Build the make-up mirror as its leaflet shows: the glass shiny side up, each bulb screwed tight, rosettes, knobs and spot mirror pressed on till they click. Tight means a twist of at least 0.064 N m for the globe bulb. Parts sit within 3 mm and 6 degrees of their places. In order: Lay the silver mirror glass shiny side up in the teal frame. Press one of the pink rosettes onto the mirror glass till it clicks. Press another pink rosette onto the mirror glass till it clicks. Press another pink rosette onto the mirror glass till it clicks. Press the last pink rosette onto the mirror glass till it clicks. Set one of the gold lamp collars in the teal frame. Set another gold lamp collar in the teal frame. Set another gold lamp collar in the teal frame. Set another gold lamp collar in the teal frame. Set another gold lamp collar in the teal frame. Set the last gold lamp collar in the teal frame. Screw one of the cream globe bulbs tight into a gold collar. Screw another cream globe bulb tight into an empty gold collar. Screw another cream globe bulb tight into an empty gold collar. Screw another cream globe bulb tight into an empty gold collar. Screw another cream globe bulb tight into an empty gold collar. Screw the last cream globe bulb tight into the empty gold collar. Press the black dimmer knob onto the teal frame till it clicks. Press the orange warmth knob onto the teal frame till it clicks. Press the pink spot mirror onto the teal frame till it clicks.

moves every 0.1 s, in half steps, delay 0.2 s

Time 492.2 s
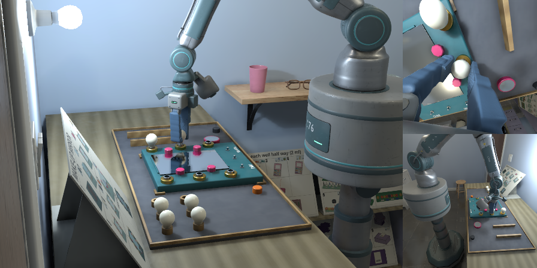C520 R487652656500600500546500589033e533504653

R510502485498612499500
R508502484497614500500
R504502483497616500500
R501502483497614500500
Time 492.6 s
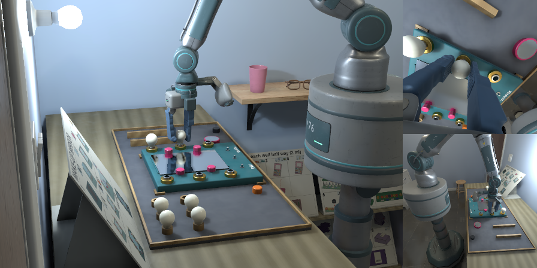C520 R489652654500600501595500530033e534504651

R497502485497614500500
R493502486497614500500
R490502487499614502500
R488502490499616502500
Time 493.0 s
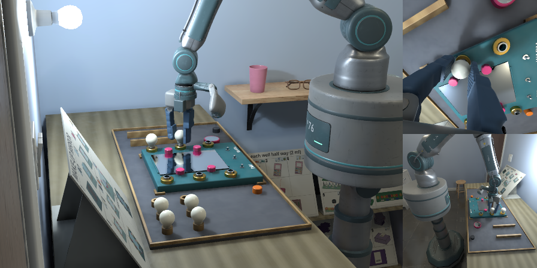C520 R489652650501600501585500447033e533504649

R487502494499616502500
R486502499499614502500
R486502501499614502500
R486502504500614503500
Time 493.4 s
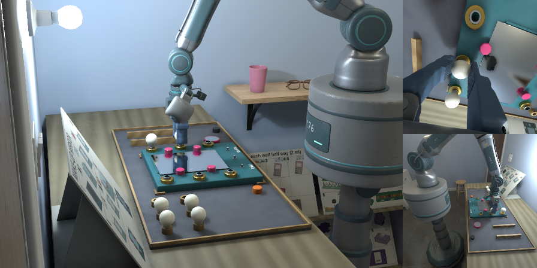C520 R486653648502600500514500401033e532505647

R488502508500614503500
R490502512500614503500
R493502515502614501500
R494502516502614501500
